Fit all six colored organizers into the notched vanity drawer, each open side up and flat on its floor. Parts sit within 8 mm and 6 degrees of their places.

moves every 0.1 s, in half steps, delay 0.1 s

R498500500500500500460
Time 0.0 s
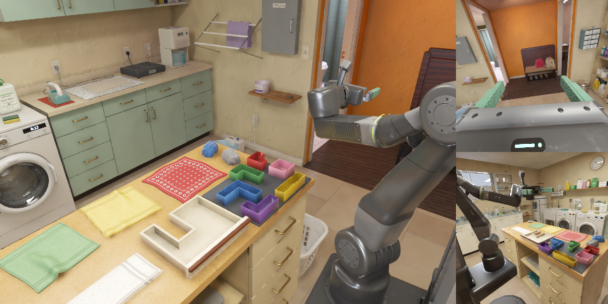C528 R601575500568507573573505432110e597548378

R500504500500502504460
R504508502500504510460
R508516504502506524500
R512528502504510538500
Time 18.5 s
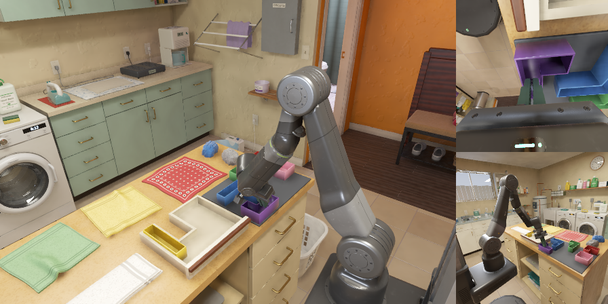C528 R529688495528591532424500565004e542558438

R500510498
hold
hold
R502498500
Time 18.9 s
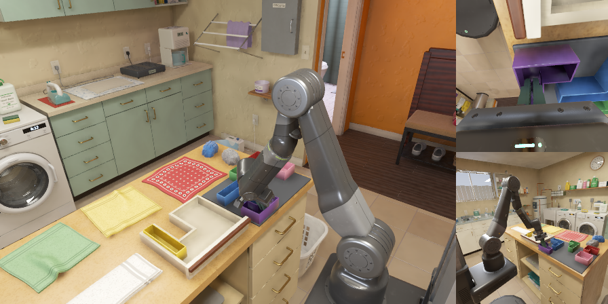C528 R529690495527591532424500565017e541559439

hold
hold
hold
R502484498
R502466498500498500500
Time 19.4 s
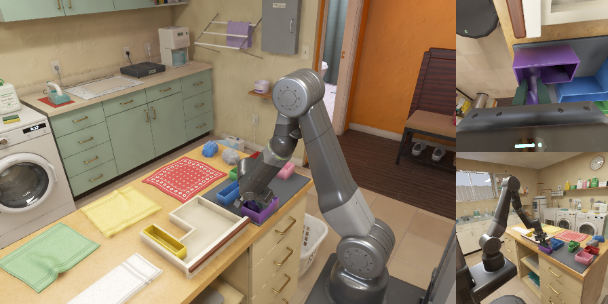C528 R529690495527591532424500565017e542558438

R498436498500496500500
R492414500500490500500
R476416504500470500500
R458434506500448500500
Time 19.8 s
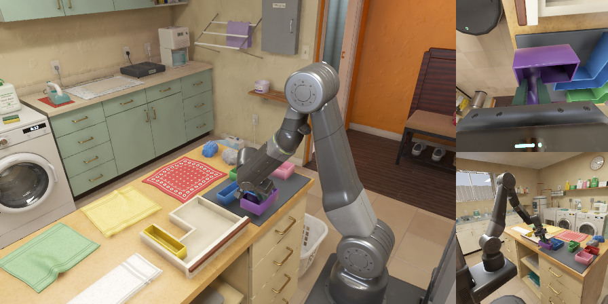C528 R527675495525591534420500560017e552551429

R446456508500436500500
R444472506500434500500
R444484506502434500500
R446488506502434500500
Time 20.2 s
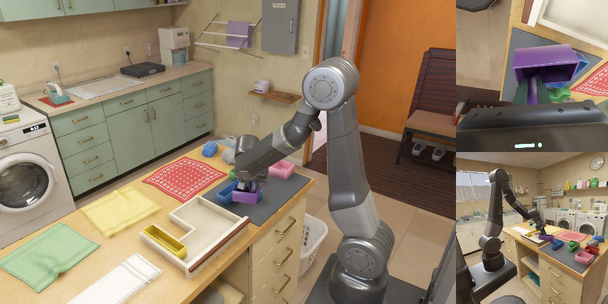C528 R516667497507591541401500517017e556549425

R446490504500434500500
R446492502500434500500
R446494502500434500500
R448496502500436500500
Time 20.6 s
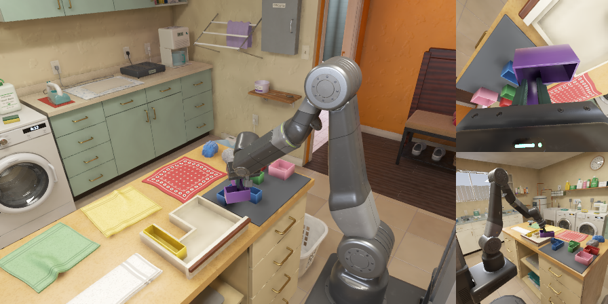C528 R504665498486591540405500467017e556549425

R450498502500440502500
R454498500500442500500
R456498498500444500500
R456498498500444500500
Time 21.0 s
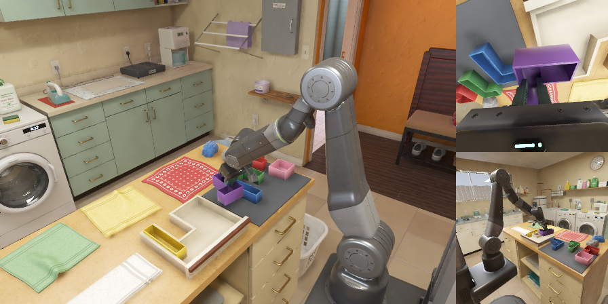C528 R493665498471591530429500430017e554550428

R456500498500440500500
R454502498500436500500
R452502498500434500500
R450502496500434500500
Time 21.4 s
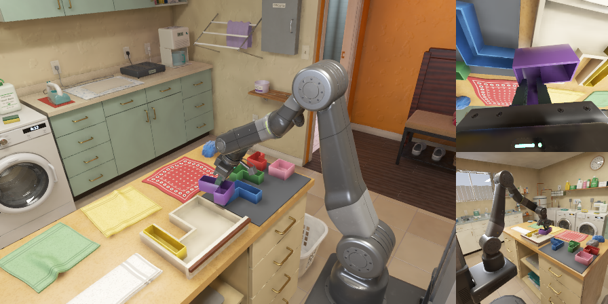C528 R482666498460591514467500406017e549554434

R452504496500434500500
R454504496500434500500
R454506498500434502500
R454508498500434502500
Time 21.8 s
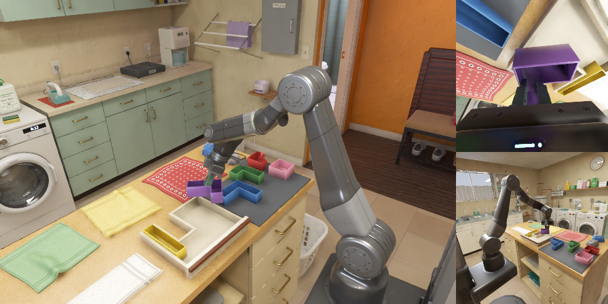C528 R472667498459591493516500401017e541560443

R456514498500434500500
R458518496500434500500
R462526498500440500500
R468532498500450502500
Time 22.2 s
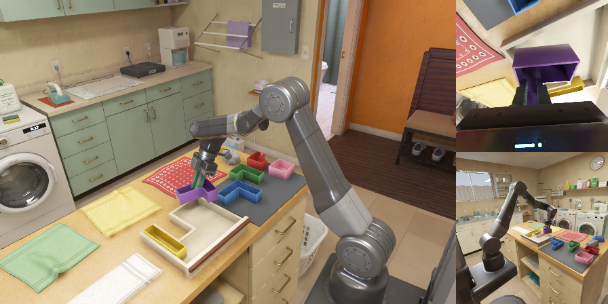C528 R462671497467591474561500421017e530570451

R480534498500468502500
R492530498500486500500
R500516498500496500500
hold
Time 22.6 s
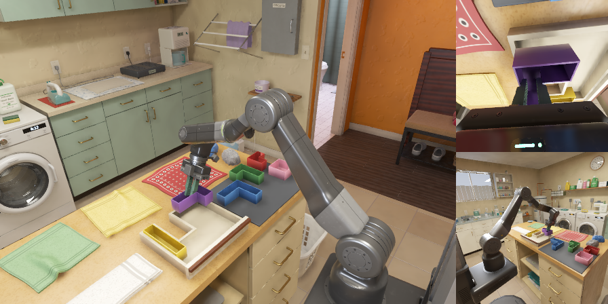C528 R458678497473591468576499435017e525576455

R502498500
hold
hold
R502502500
R502504500
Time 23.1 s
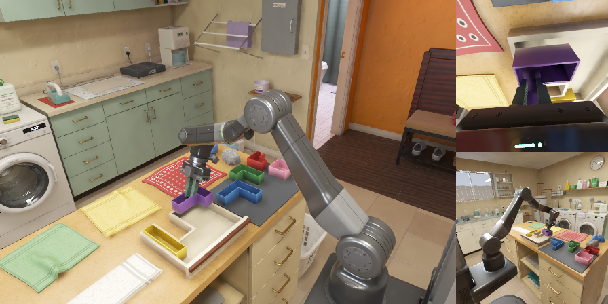C528 R458678498473591468576500435017e525576455

R502506500
R502508500
R502510498
R502510498
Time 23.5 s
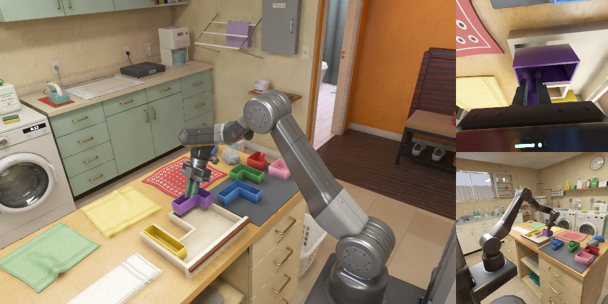C528 R458680498473591468576500435017e525577455

R502510498
R502510498
R500508498
R500508498
